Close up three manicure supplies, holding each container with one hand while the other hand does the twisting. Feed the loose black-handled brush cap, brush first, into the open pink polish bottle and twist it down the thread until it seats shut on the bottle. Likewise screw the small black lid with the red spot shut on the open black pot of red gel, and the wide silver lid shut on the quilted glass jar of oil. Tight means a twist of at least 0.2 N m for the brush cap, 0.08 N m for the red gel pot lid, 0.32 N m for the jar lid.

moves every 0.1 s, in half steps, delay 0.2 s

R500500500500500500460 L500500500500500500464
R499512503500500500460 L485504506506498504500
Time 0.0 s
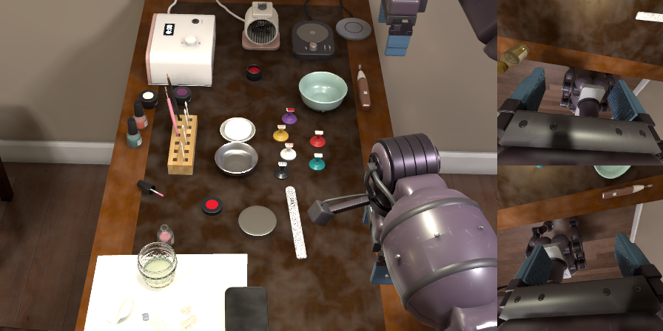C547 R570694518500600499503501600094e613679588 L548698397500600500501500600094e573668314

R497530503500500500460e487540505 L466508516514496514500
R494560507e486564508 L437514530525492524500
R492588512500500500460e488596507 L412514538536490535500
R483590507500500500464 L402510536539492538500
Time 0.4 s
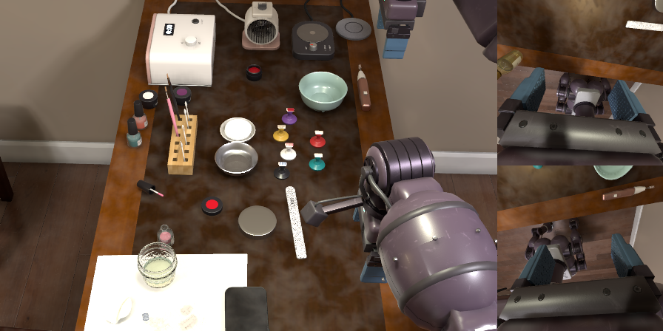C547 R570698519500600499502501600077e611683588 L543700399494600507500493600094e573668314

R473566492503500501500 L407504527534494536500
R469542483e494460496 L420496520530496535500e503512497
R470530480503500501500e479474491 L431494516527498534500e506502498
R469522483e462500487 L447496513520500527500e508514492
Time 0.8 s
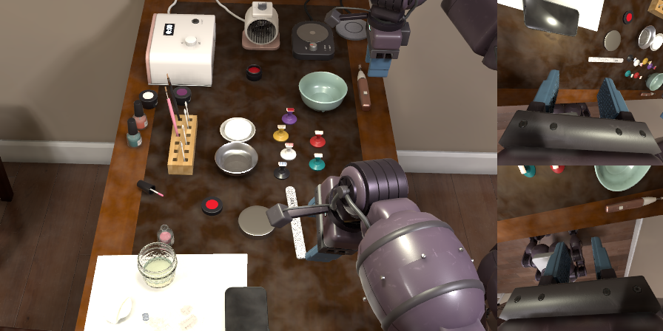C547 R565714519500600501502499600034e609696589 L524701406469590530499468595058e573673313

R468508481502502499500e453520487 L462494507515500520500
R474498478 L471492503511500517500
R474502478 L471496503511500515500
R471506482 L467498505511502515500
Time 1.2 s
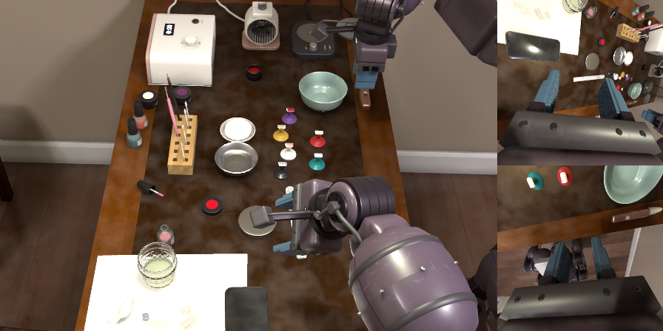C547 R559718515501600502504498600034e603694587 L514700409454578542506456590058e573675311

R473500481502502499500 L471492503511502515500
R474498478 L473490503511500517500
R450502462504502500500 L454490504516504528500
R419504440506502498500e400526431 L432482504523508545500
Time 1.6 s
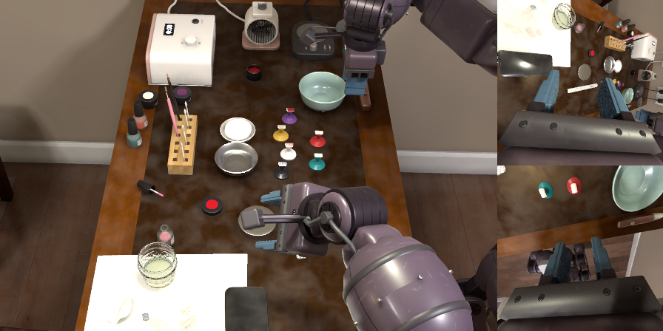C547 R554718511501600503504497600034e592702582 L508699410446570548512450586058e574677311

R397502423506504498500e395500418 L428476499525514557500
R394502421506504500500e405482416 L443472498523520560500
R396502420504504500500e415472414 L464474496518526560500
R396506420504504500500e426464416 L478484494513530557500
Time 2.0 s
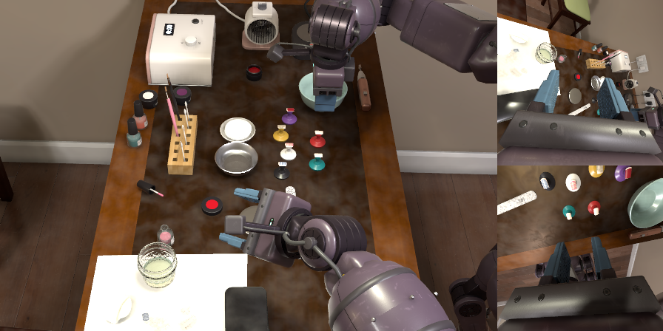C547 R536719499503600506507493600034e573706569 L495695410432541561535445575058e574682309

R396514420503502503500e437452420 L496496495508534555500
R397520419499502509500e449442424 L511504495504536552500
R396526422496502512500e455450421 L527520493498540548500
R396528422495500513500e459478417 L539532490495544545500
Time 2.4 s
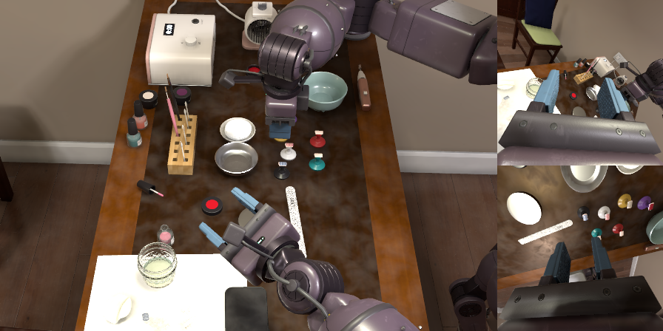C547 R514721482503599510509490599034e556699551 L492693410439508579571461559058e577687306

R397532419495500513500 L549546488492546538500
R395536418493500516500 L553554487489546531500
R397536417493500516500 L550552486488538524500
R397534419493502516500 L540542488490530517500
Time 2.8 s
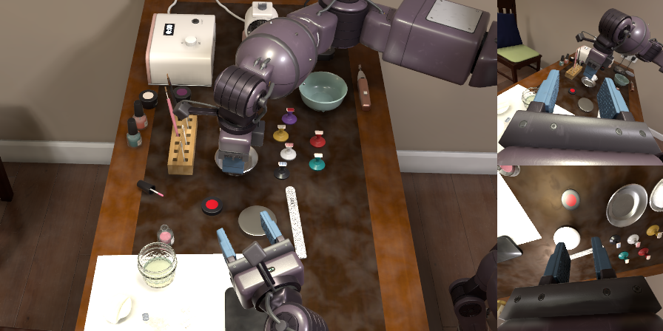C547 R492727465495600507511493599034e547693532 L501700407466496594594488533058e579686305

R404534425493502516500 L524526490493518509500
R414536434495500513500
R437532452496500510500 L503502501
R462524470 L501500502
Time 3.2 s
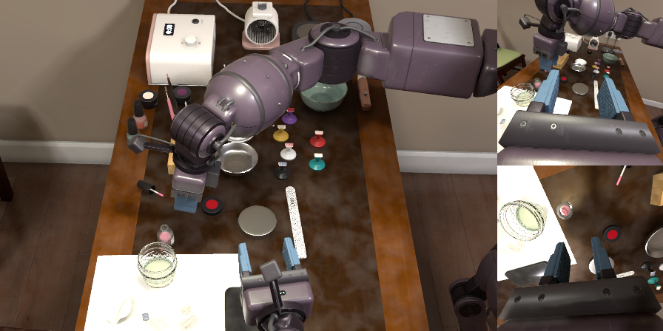C547 R471735449485599504512498599034e541696508 L508708404484500599599500516058e580686304

R480516489
R492508497499500503500
hold
hold
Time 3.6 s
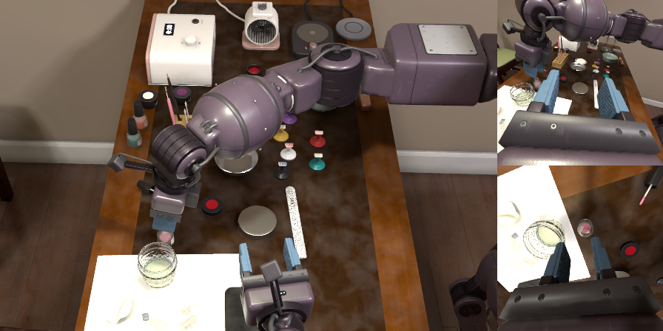C547 R464739443482598503512499599034e541698494 L508708405485500599599500515058e580686304

R499510503
R499520507
R496532512
R496538512
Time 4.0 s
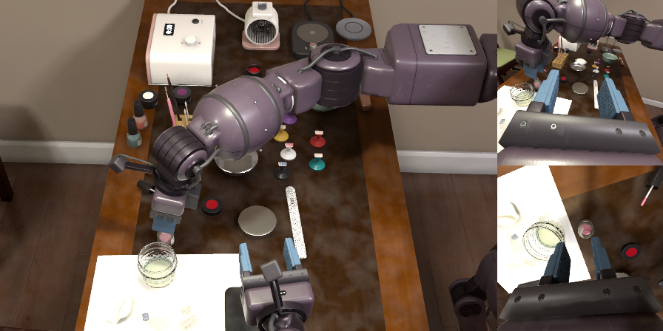C547 R464740444481598503512500599034e541698495 L508708405485500599599500515058e580686304

R498540510
R499534507
R500522504
R501514502
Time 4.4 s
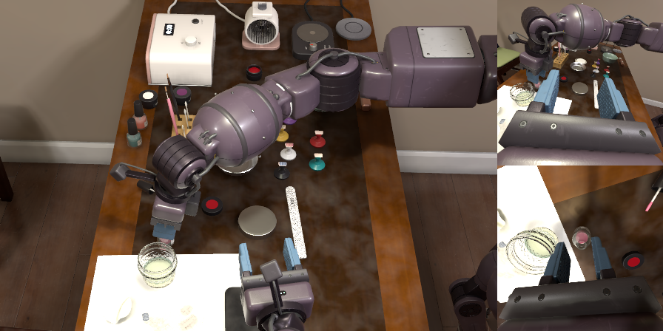C547 R463748446481598503512500599034e541702496 L508708405484500599599500516058e580686304

R500506500
hold
hold
R500500500498500501466
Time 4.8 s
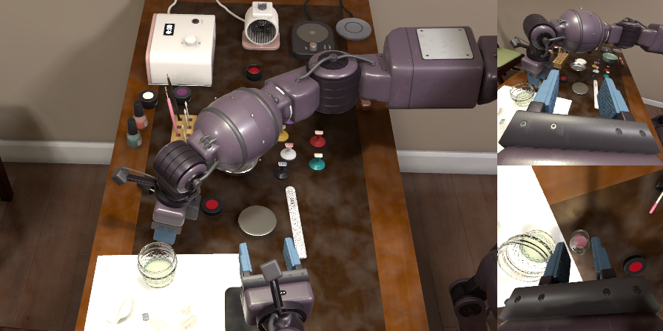C547 R463751446481598503512500599034e541704497 L508708405484500599599500516058e580686304

hold
hold
hold
R500498500
hold
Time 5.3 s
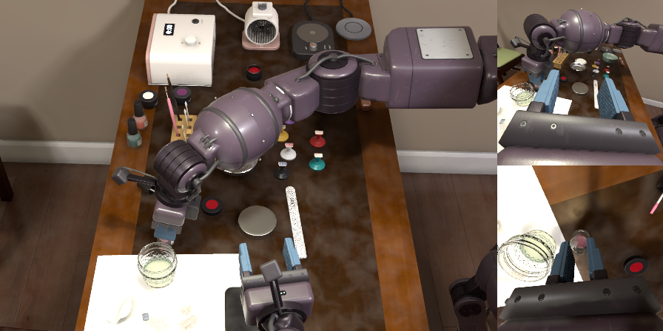C547 R463751446481598502512501599021e541704497 L508708405484500599599500516058e580686304

hold
R500492500
R500482500
R500460500
R502442499
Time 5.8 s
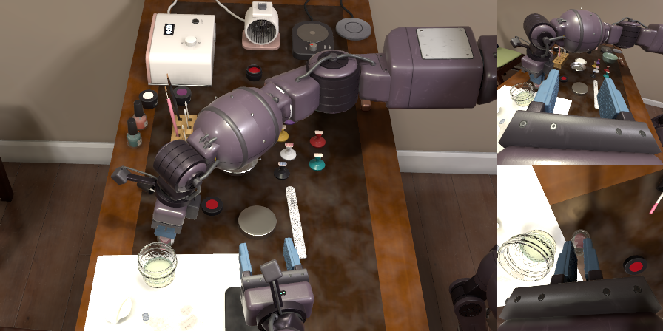C547 R463750446481598502512501599013e541704497 L508708405484500599599500516058e580686304

R510422492502502499500
R520414481
R532410467500504500500
R540410462500506500500
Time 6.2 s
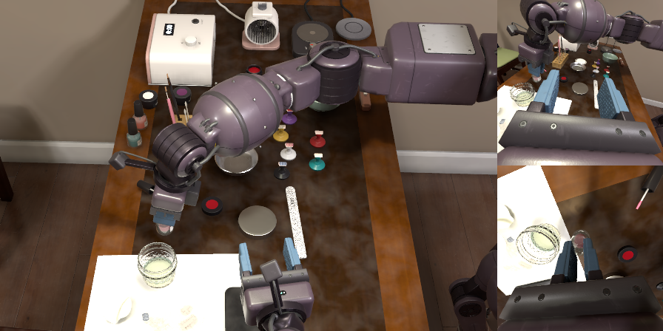C547 R464739446481598502513500599013e541698497 L508708405484500599599500516058e580686304

R545408458500506500500
R546408455499506498500
R548410454499506498500
R548410454500508500500
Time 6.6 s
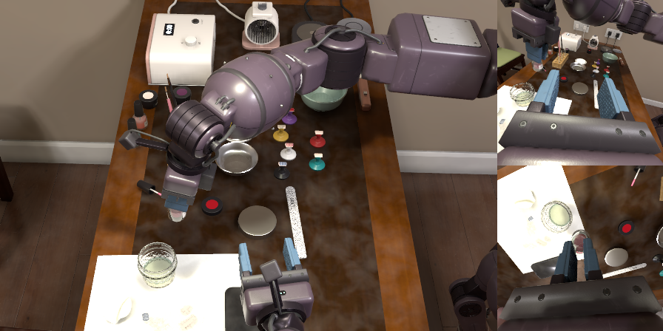C547 R472719438481598503516500599013e541688496 L508708405485500599599500515058e580686304

R548410454500508500500
R547412452500506500500
R552426448500506500500
R559442443500506500500
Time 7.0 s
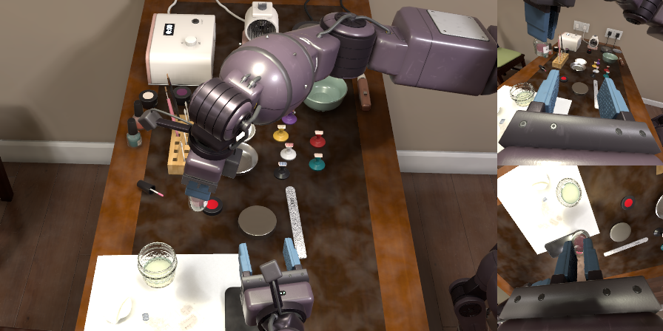C547 R481702429481598503521501598013e543678491 L508708405485500599599500515058e580686304

R568466435500506500500
R572484429500506500500
R571502430500506500500
R562510440500504500500
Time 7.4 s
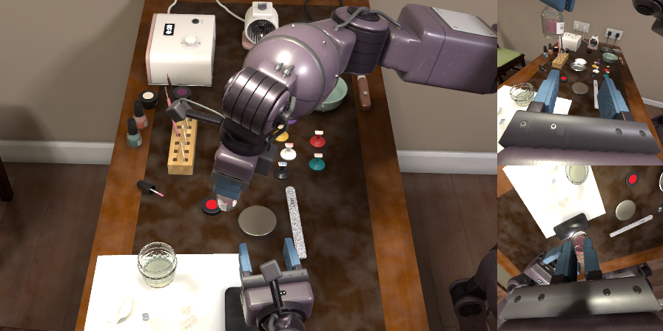C547 R492688418482598504525501597013e546670483 L508708405485500599599500515058e580686304

R543524458500502500500
R523534477500502500500
R508542492
R503542497
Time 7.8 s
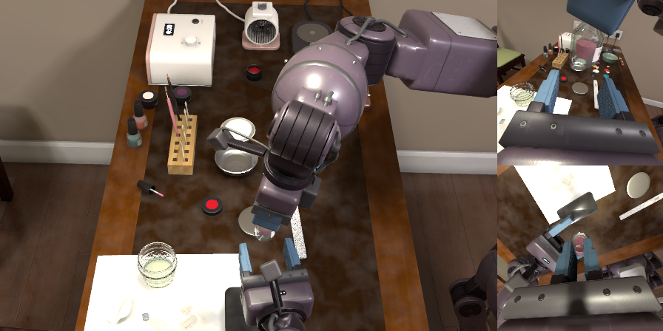C547 R506688404482598505528500596013e547671476 L508708405485500599599500515058e580686304

R500534500
R500522500
hold
R500502500
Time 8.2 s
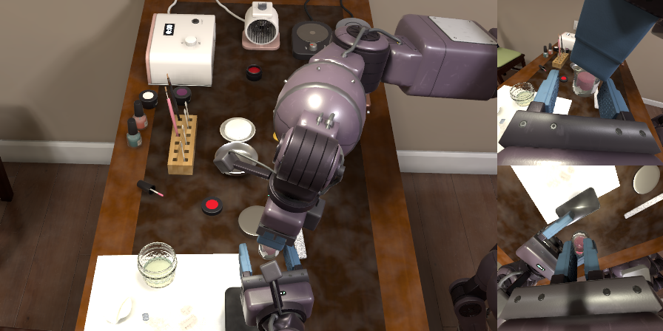C547 R508698402482598505529500596013e546675477 L508708405484500599599500516058e580686304

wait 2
L502498499
L503496501
L504494500
L504494500499500498460
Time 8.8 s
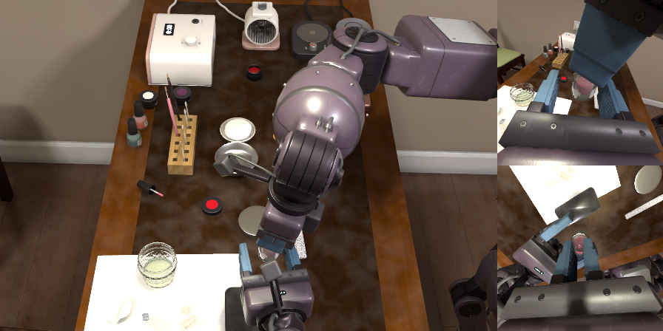C547 R508699402482598505529500596013e545676477 L508708405485500599599500515058e580686304

R500500500 L502496499499500498460
L500498500500500500460
L500500500
L500500500500500500460
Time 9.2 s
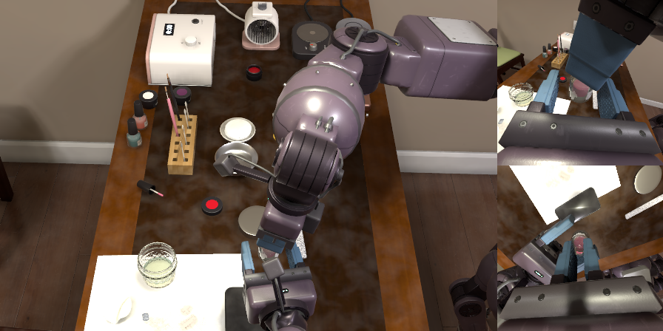C547 R508699402482598505529500596013e545676477 L509707405485500599599499515058e581686304

L500500500500500500469
R500500500500500500514
hold
hold
hold
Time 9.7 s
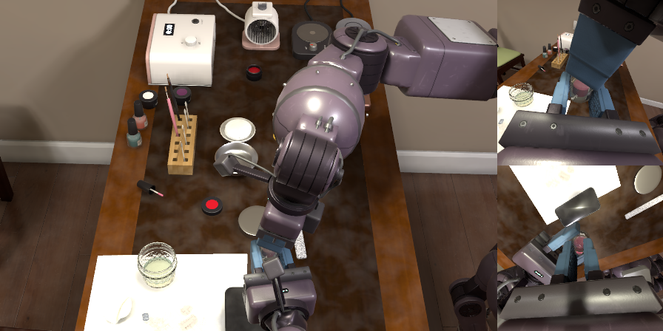C547 R508699402482598505529500596013e545676477 L509707405484500599599500516030e581686304

hold
hold
R500498500
R498488501
R497476503500500500509
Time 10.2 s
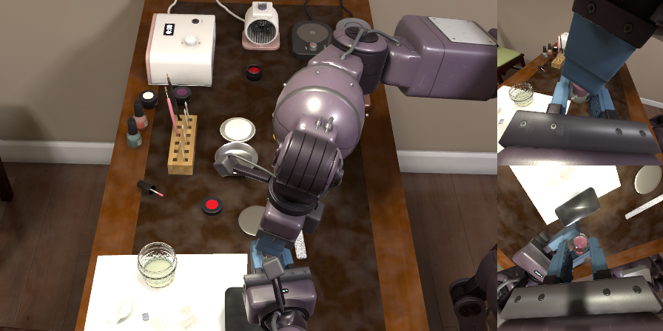C547 R508699402482598505529500596027e545676477 L509707405485500599599500515030e581686304

R486466519501502502500
R470464538501504502500
R449474566502506504500
R435490583502508506500
